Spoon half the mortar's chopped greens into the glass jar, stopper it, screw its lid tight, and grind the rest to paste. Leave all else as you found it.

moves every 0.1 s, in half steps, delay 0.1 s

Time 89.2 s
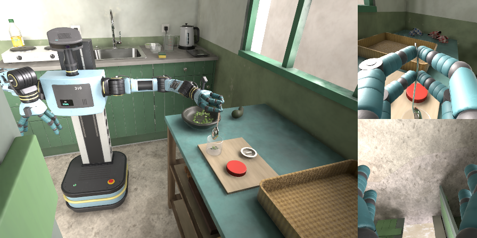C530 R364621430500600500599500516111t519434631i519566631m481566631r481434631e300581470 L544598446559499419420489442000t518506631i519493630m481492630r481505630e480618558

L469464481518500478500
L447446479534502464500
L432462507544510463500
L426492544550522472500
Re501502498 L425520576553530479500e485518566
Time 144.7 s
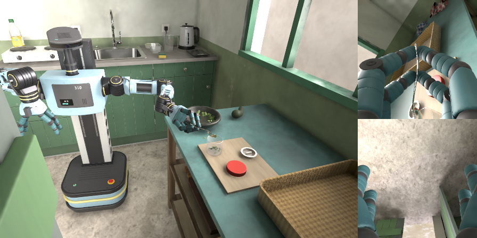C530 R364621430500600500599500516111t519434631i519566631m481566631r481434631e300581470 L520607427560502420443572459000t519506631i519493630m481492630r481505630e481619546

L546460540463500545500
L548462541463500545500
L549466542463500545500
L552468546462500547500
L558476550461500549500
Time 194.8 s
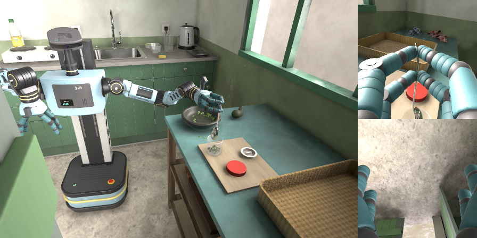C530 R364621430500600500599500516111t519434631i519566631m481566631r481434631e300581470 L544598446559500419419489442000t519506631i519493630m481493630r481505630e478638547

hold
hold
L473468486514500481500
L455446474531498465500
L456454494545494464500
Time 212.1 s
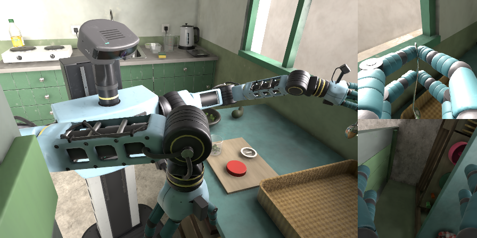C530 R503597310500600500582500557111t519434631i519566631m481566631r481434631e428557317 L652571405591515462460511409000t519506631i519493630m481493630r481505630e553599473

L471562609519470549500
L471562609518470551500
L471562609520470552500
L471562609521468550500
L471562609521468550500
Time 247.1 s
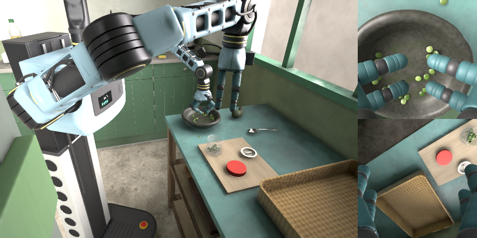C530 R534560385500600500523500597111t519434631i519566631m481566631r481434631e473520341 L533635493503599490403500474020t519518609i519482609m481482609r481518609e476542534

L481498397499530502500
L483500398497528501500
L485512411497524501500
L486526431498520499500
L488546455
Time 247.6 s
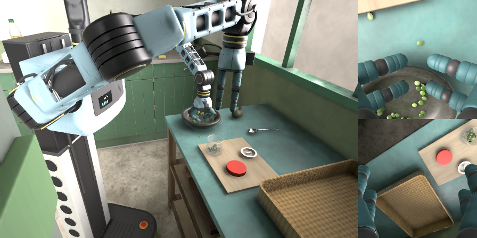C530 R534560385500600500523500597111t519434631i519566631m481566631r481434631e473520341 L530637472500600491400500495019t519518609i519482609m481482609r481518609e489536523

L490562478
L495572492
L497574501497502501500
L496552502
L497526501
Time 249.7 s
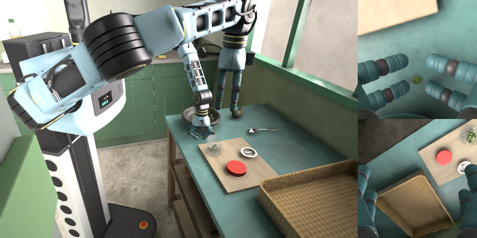C530 R534560385500600500523500597111t519434631i519566631m481566631r481434631e473520341 L530657470500599490400500498018t519517609i519483609m481483609r481517609e499544515

L498508499
L498498499
Lm500499501
Lr500501501
hold
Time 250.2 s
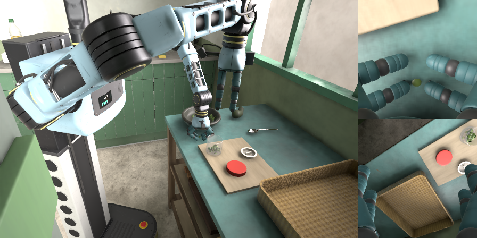C530 R534560385500600500523500597111t519434631i519566631m481566631r481434631e473520341 L530658470500599490400500498018t519517609i519483609m481483609r481517609e500544515

hold
Lr500501501
Lt500496500i500504500m500503501r500497501
Lt500497498i500504498m500504498r500496498
Lt500492494i500512492m500513492r500487492
Lt500488490i500518485m500519485r500481485
Lt500490494i500515489m500515489r500485489
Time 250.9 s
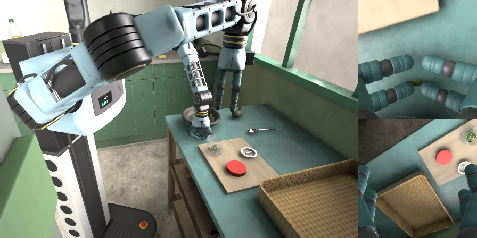C530 R534560385500600500523500597111t519434631i519566631m481566631r481434631e473520341 L530658470500599490400500498000t519508605i519494602m481494603r481506603e499544515

Lt500504504i500493507m500494506r500506506
L498500499t500501505i500496508m500497507r500503507
Lt500499504i500499507m500499505r500501505
Lt500497501i500502503m500502502r500498502
L497500498t500495500i500504501m500503501r500496501
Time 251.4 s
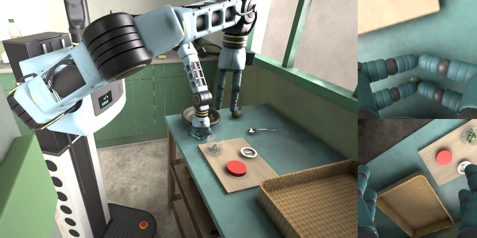C530 R534560385500600500523500597111t519434631i519566631m481566631r481434631e473520341 L530658470500599490400500498000t519508609i519493609m481493608r481507609e500544515

L497502498t500495500i500505500m500504501r500496501
Lt500495499i500505499m500505500r500495500
L498500499t500494499i500506499m500505500r500495500
Lm500505499
Lt500497497i500504496m500503498r500497498
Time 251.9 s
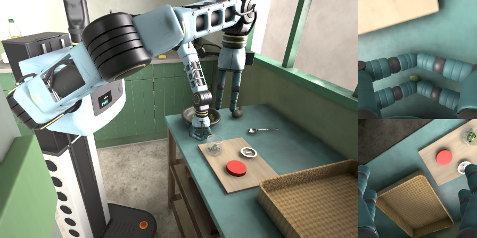C530 R534560385500600500523500597111t519434631i519566631m481566631r481434631e473520341 L530658470501600490400500498000t519505612i519494613m481494610r481506610e500544515

Lt500492493i500512490m500510493r500490493
L498500499t500487487i500519481m500517484r500483484
Lt500483483i500524473m500522476r500478476
hold
hold
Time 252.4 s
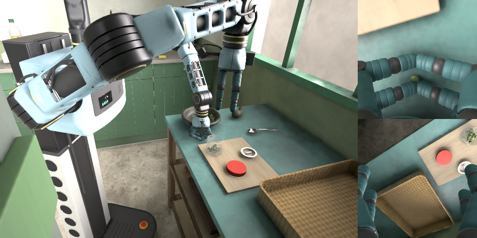C530 R534560385500600500523500597111t519434631i519566631m481566631r481434631e473520341 L530658470500599490400500498000t519504609i519495610m481495609r481505609e500544515

hold
L496490500
L496484500e499488497
L498478499e499480494
L498478499e500478493
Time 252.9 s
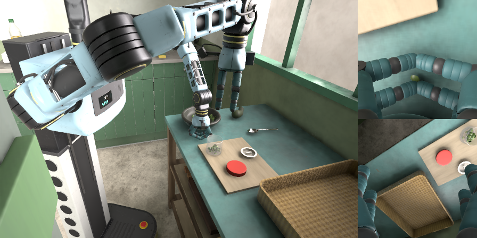C530 R534560385500600500523500597111t519434631i519566631m481566631r481434631e473520341 L529656470500599490400500498000t519504609i519495610m481495609r481505609e499542515

L498482499e499482494
hold
hold
hold
hold
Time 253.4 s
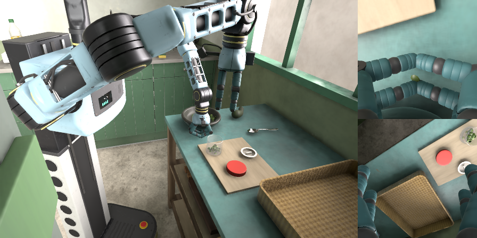C530 R534560385500600500523500597111t519434631i519566631m481566631r481434631e473520341 L530654470500599490400500498000t519504609i519495610m481495609r481505609e499540514

hold
hold
hold
hold
hold
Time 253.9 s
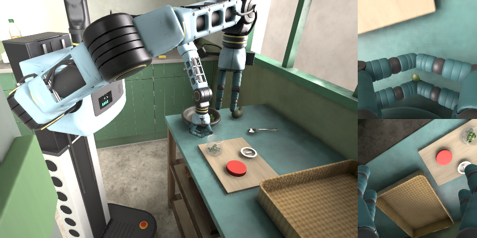C530 R534560385500600500523500597111t519434631i519566631m481566631r481434631e473520341 L530654470500599490400500498000t519504609i519495610m481495609r481505609e499540514

hold
hold
hold
hold
hold
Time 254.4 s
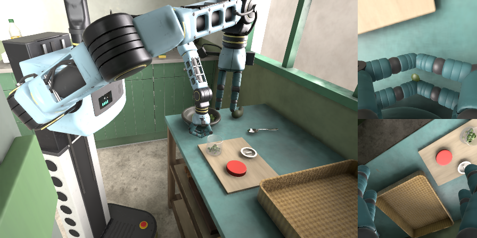C530 R534560385500600500523500597111t519434631i519566631m481566631r481434631e473520341 L530654470500599490400500498000t519504609i519495610m481495609r481505609e499540514

hold
hold
hold
hold
hold
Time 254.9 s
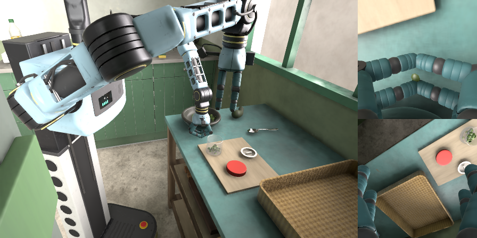C530 R534560385500600500523500597111t519434631i519566631m481566631r481434631e473520341 L530654470500599490400500498000t519504609i519495610m481495609r481505609e499540514

hold
hold
hold
hold
hold
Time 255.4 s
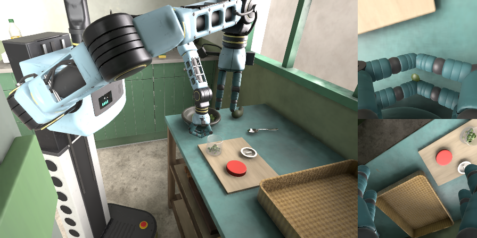C530 R534560385500600500523500597111t519434631i519566631m481566631r481434631e473520341 L530654470500599490400500498000t519504609i519495610m481495609r481505609e499540514

hold
hold
hold
hold
hold
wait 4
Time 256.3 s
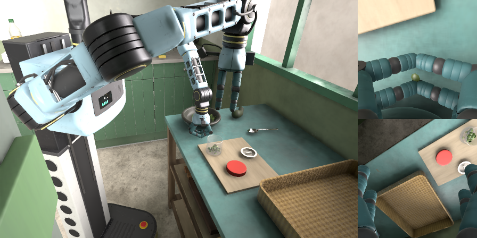C530 R534560385500600500523500597111t519434631i519566631m481566631r481434631e473520341 L530654470500599490400500498000t519504609i519495610m481495609r481505609e499540514

hold
hold
hold
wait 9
L497474498
L497450498
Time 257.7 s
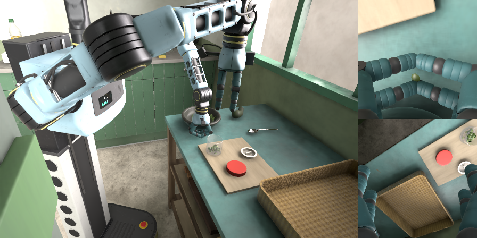C530 R534560385500600500523500597111t519434631i519566631m481566631r481434631e473520341 L530653470500599490400500498000t519504609i519495610m481495609r481505609e498540515

L497434498
L497430501
L502438513499498502500
L505450526501496503500
L511468547
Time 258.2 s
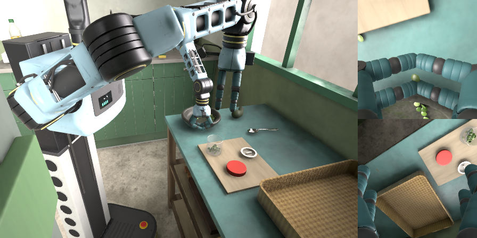C530 R534560385500600500523500597111t519434631i519566631m481566631r481434631e473520341 L530641471501599489400500497000t519504609i519495610m481495609r481505609e491535521

L514482565502494501500
L516492578500492500500
L516496585500492500500
L518498586502492501500
L518500586503492499500
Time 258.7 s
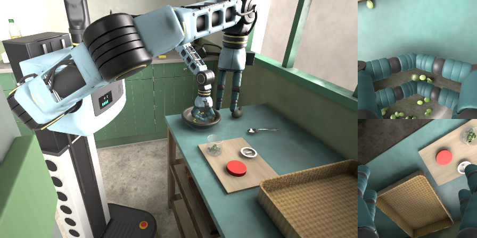C530 R534560385500600500523500597111t519434631i519566631m481566631r481434631e473520341 L533637486500599488400500493000t519504609i519495610m481495609r481505609e481540530

L517502583503492499500
L516506578503492499500
L512518561503492499500
L507532542t500485485i500523475m500521477r500479477
L504544521503494499500t500491490i500516483m500514485r500485485
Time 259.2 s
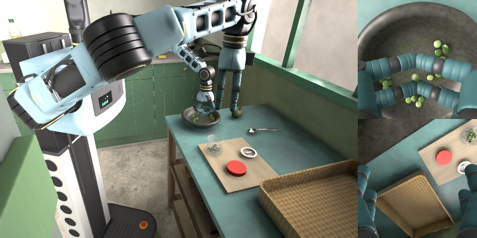C530 R534560385500600500523500597111t519434631i519566631m481566631r481434631e473520341 L537640502501599489401500487000t519504609i519495610m481495609r481505609e477545534

L500546507502494501500t500504497i500501494m500500495r500500495
L499534502t500513499i500489498m500488499r500512499
Lt500513501i500487500m500487500r500513500
hold
L497498498499500497500m500495501
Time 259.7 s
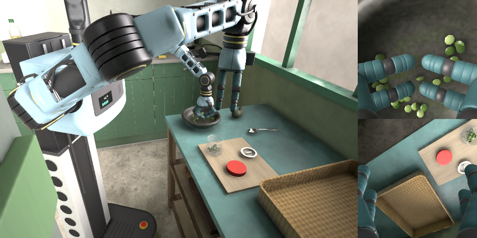C530 R534560385500600500523500597111t519434631i519566631m481566631r481434631e473520341 L538647504501599490401499484017t519517609i519484609m481484608r481516609e480546532

Lt500501500
hold
hold
L498468499i500501500e491488504
L498438499t500498499i500504498m500503498r500496498
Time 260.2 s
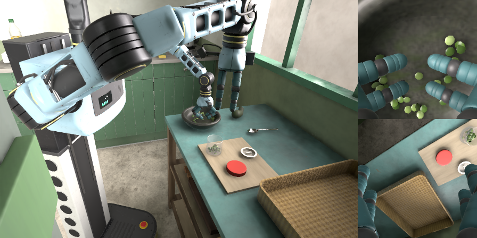C530 R534560385500600500523500597111t519434631i519566631m481566631r481434631e473520341 L538647504501599489401500484020t519518609i519482609m481482609r481518609e479546533

L497418501t500499500i500501500m500501500r500499500
L496412500t500497499i500504498m500505498r500496498
L496412500t500500501i500500501m500499501r500501501e472474507
L496416500t500498499i500504499m500503499r500497499
L496440500t500500501i500499501m500499501r500501501
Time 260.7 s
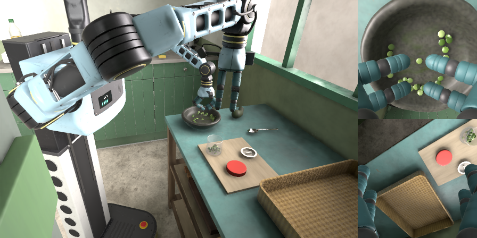C530 R534560385500600500523500597111t519434631i519566631m481566631r481434631e473520341 L538630504502599489401500484015t519516609i519485608m481485608r481516608e472541536

L496466500m500499501
hold
hold
hold
hold
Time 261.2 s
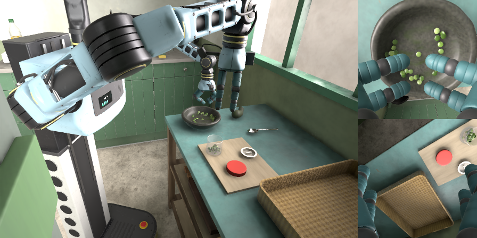C530 R534560385500600500523500597111t519434631i519566631m481566631r481434631e473520341 L538625504501599489401500484016t519516609i519484609m481484609r481516609e471539535

L496498500500498500500
L495500504500496500500
L494502510500492500500e490514508
L492506516499486502500e488526512
L488512519498482503500e482544517
L486518515494478506500e482556517
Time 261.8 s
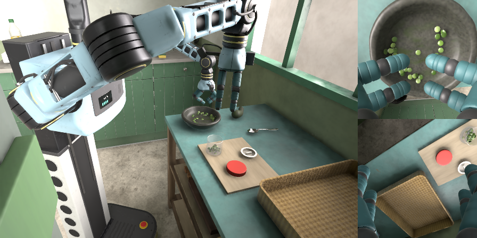C530 R534560385500600500523500597111t519434631i519566631m481566631r481434631e473520341 L537625506501599489402499478016t519516609i519484609m481484609r481516609e469543537

L487526506493478507500e482574517
L490532489492478509500e493582512
L496536465494482510500e508592502
L505536442495488511500e527596491
L515530422498494511500e541590479
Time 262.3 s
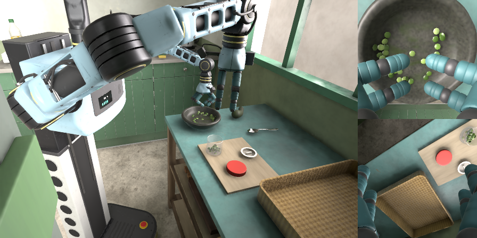C530 R534560385500600500523500597111t519434631i519566631m481566631r481434631e473520341 L536633503496598483408490463016t519516609i519484609m481484609r481516609e468559539

L526518408502502508500e561576465
L534506399507506504500e575558455
L539490399513510501500e581536449
L540476405518512497500e581520444
L541464415521514492500e576504446
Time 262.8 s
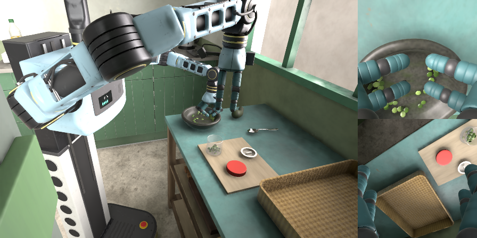C530 R534560385500600500523500597111t519434631i519566631m481566631r481434631e473520341 L542635485491599487407488465016t519516609i519484609m481484609r481516609e483571530

L539460430522512490500e567494448
L534460445521510489500e556486455
L527466460518506490500e544484463
L516474474512504491500
L508484486
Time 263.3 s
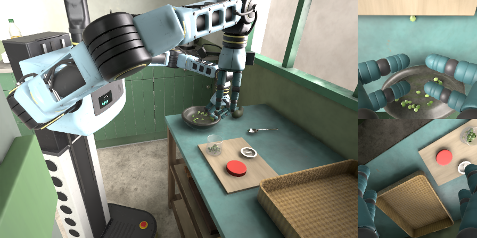C530 R534560385500600500523500597111t519434631i519566631m481566631r481434631e473520341 L550628473497600503404498472016t519516609i519484609m481484609r481516609e494569521

hold
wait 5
L497500498
hold
hold
hold
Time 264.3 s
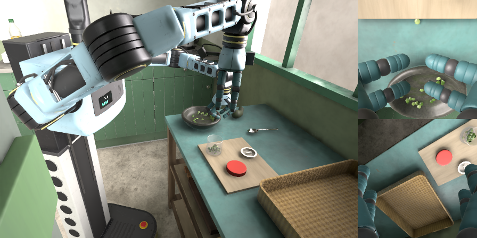C530 R534560385500600500523500597111t519434631i519566631m481566631r481434631e473520341 L551627472499600505404500472016t519516609i519484609m481484609r481516609e495568521

L499532497
L499564494
L500590493502500501500
L500596493
L500598493
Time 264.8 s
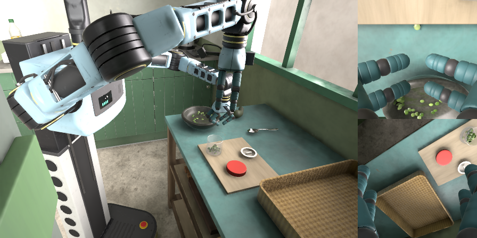C530 R534560385500600500523500597111t519434631i519566631m481566631r481434631e473520341 L551642471498600505404499472016t519516609i519484609m481484609r481516609e496573518

L498592492
L497564493
hold
L498510499
hold
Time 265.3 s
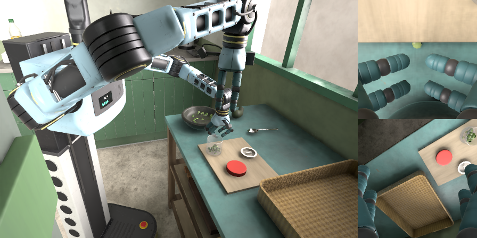C530 R534560385500600500523500597111t519434631i519566631m481566631r481434631e473520341 L551652470498600505404500472016t519516609i519484609m481484609r481516609e496578516

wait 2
L497500498
L497504498
L497508498
L498510499
L498512499498500499500
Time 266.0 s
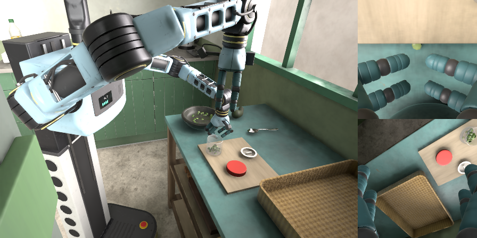C530 R534560385500600500523500597111t519434631i519566631m481566631r481434631e473520341 L551653470498600505404500472016t519516609i519484609m481484609r481516609e496578515

L498512499
L498510499
L498510499e506498494
L499510497
L499510497498498499500
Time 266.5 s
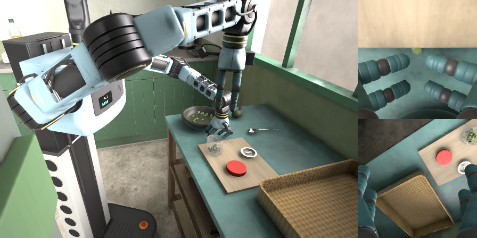C530 R534560385500600500523500597111t519434631i519566631m481566631r481434631e473520341 L551657470499600505404500472016t519516609i519484609m481484609r481516609e496579515

L497512498
L497512498
L497508498
L498498499
hold
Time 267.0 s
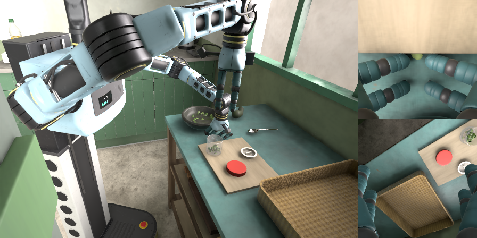C530 R534560385500600500523500597111t519434631i519566631m481566631r481434631e473520341 L551658470499600504404500471015t519515609i519484609m481484609r481516609e496579515

hold
Lt500501500
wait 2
Lt500498500i500502500m500502500r500498500
Lt500498498i500503498m500503498r500497498
Lt500499500i500501500m500501500r500499500
Lt500497499i500504498m500504498r500496498
Lt500500501i500500501m500500501r500500501
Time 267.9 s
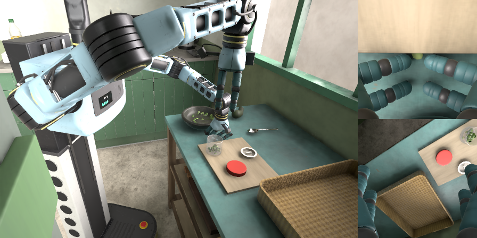C530 R534560385500600500523500597111t519434631i519566631m481566631r481434631e473520341 L551658470499600504404500471010t519513608i519488608m481487608r481513607e496579515

Lt500497499i500504498m500504498r500496499
Lt500500501i500500502m500500502r500500502
L497500498t500497498i500504498m500504498r500496498
Lt500500501i500500501m500500501r500500501
Lt500496501i500504501m500504501r500496501
L499500497
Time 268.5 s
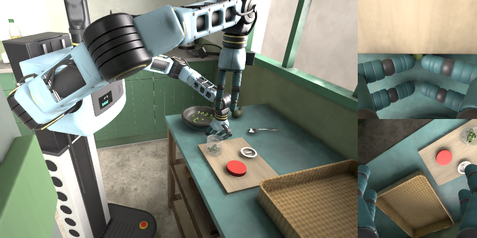C530 R534560385500600500523500597111t519434631i519566631m481566631r481434631e473520341 L551658469499600504404500471005t519511609i519490608m481490608r481510608e496579515

Lt500496501i500504501m500504501r500496501
Lt500495500i500505500m500505500r500495500
Lt500495500i500505500m500505500r500495500
Lt500495500i500505500m500505500r500495500
Lt500495500i500505500m500506499r500494499
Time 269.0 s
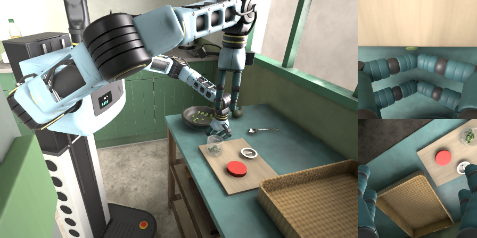C530 R534560385500600500523500597111t519434631i519566631m481566631r481434631e473520341 L552658469499600503404500471000t519506610i519494610m481494611r481506611e496579514

Lt500494499i500506499
L498502499t500494495i500508493m500509492r500491492
L498502499t500489489i500517484m500518483r500482483
L498500499t500484483i500523475m500523473r500477473
Lm500523474r500477474
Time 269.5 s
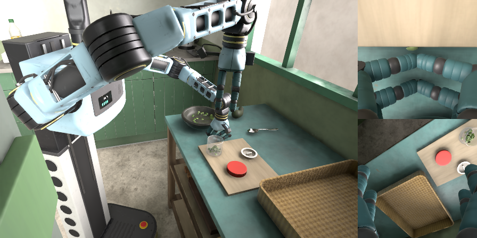C530 R535560385500600500523500597111t519434631i519566631m481566631r481434631e473520341 L552658469499600504404500471000t519504609i519495609m481495610r481505610e497579514

Lt500494495i500512491m500511490r500489490
Lt500493494i500512490m500512489r500488489
Li500514489m500513488r500487488
Lt500490491i500516486m500515485r500485485
hold
Lt500491492i500515487
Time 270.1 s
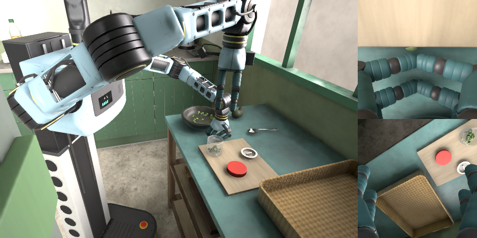C530 R534560385500600500523500597111t519434631i519566631m481566631r481434631e473520341 L552658469499600504404500471000t519504609i519495609m481495610r481505610e497579514

Lt500493493i500513488m500512488r500488488
L497496501t500495495i500510491m500509491r500491491
L497490501t500497496i500507493m500507493r500494493
L497484501t500499497i500504495m500504495r500496495
L497480501t500501499i500500498m500500498r500500498
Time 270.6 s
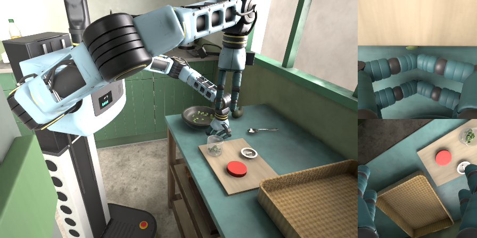C530 R534560385500600500523500597111t519434631i519566631m481566631r481434631e473520341 L551657470499600504404500471000t519506608i519495609m481495609r481506609e496579515

L496478502t500501500i500500499r500500499
L496478502m500500499r500500499
L497482501i500500499
hold
L498494499i500501499m500501499
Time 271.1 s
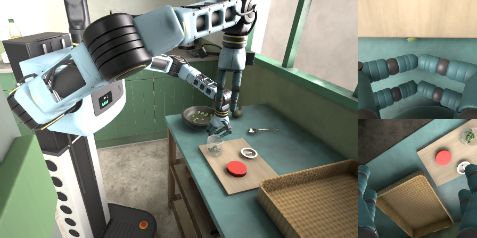C530 R534560385500600500523500597111t519434631i519566631m481566631r481434631e473520341 L551653470499600504404500471000t519507608i519493608m481493608r481507608e496577516

Lt500497498i500505497m500505496r500495496
Lt500492492i500513488m500513488r500487488
Lt500490491i500515486m500514486r500485486
L499492497t500494495i500509491m500509491r500491491
L507464493t500498499i500504497m500504496r500496496
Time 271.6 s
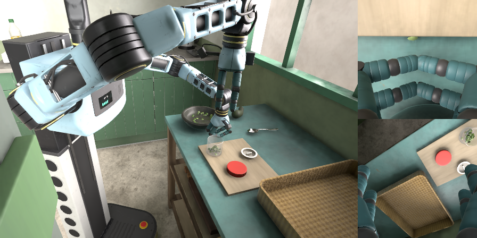C530 R534560385500600500523500597111t519434631i519566631m481566631r481434631e473520341 L551653470499600504404500471000t519505606i519495606m481495606r481505606e496577516

L516432486t500501501i500499500m500499500r500501500
L522408483t500503501i500497501m500497501r500503501
L526400481t500502501i500498501
L526398481
L526404481t500494496i500508494m500509494r500492494
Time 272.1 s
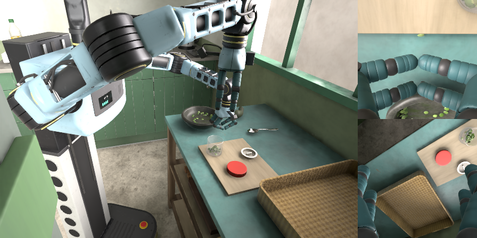C530 R534560385500600500523500597111t519434631i519566631m481566631r481434631e473520341 L557633467499600504404500471000t519508608i519493607m481492607r481508607e499573515

L516430486t500503500i500497500m500497500r500503500
Lt500499497i500505495m500505495r500496495
Lt500500499i500502498m500502498r500498498
Lt500494495i500509492m500509492r500491492
Lt500493494i500510490m500510490r500490490
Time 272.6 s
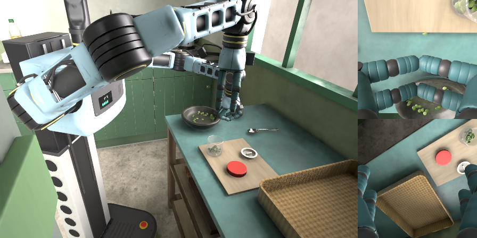C530 R534560385500600500523500597111t519434631i519566631m481566631r481434631e473520341 L559627465499600504404500471000t519507604i519496603m481495604r481505603e501570513

Lt500497497i500506495m500506494r500494495
Lt500500502i500502500m500502500r500498501
Lt500512516i500490516m500491515r500509516
Lt500533526i500463528m500464528r500536528
Lt500554522i500445525m500445525r500555525
Lt500548509i500449512m500449512r500551512
Li500469502m500469501r500531501
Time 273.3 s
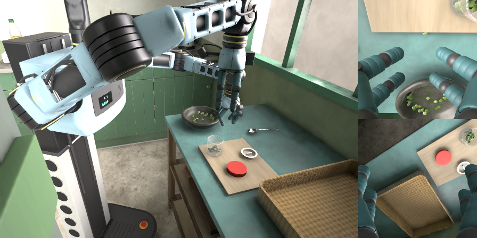C530 R534560385500600500523500597111t519434631i519566631m481566631r481434631e473520341 L559627465499600504404500471079t519551633i519456633m481455634r481545634e501570513

Li500483497m500484497r500516497
Lt500502499i500493498m500493498r500507498
Lt500499500m500497499r500503499
L501498494499494497500t500487500i500511499m500512499r500488499
L508496486497484493500i500512500r500487500
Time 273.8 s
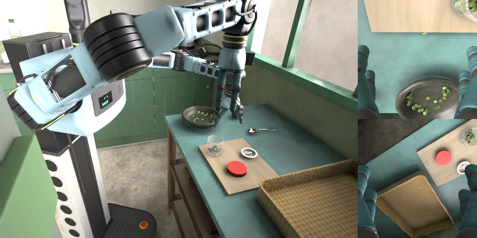C530 R534560385500600500523500597111t519434631i519566631m481566631r481434631e473520341 L559627465499600504404500471112t519567631i519433631m481432632r481567631e501570513

L515494479495474490500t500490499m500510499e508496491
L518494474493468489500t500490499i500510499m500509499r500491499
L520494472493468489500t500488500i500510500m500511500r500490500
L520494472491468488500t500487501i500511500m500512500r500489500
L518494474491468488500t500487501i500511500m500512500r500489500
